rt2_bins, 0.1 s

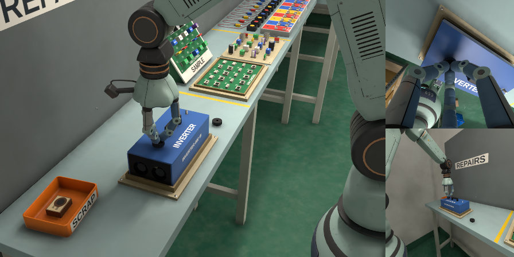R 408 44 112, 0 1 -100, 1 -100 -1, 3, tips 0 -9 147, 8 5 147, -8 5 146. Base. Camera 48 700 613, 33 -77 -54, -92 -39 0

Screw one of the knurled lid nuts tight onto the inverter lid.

0 128 128 128 129 129 83 243 128 128 128 128 128 128 128 128 128 128 128 128
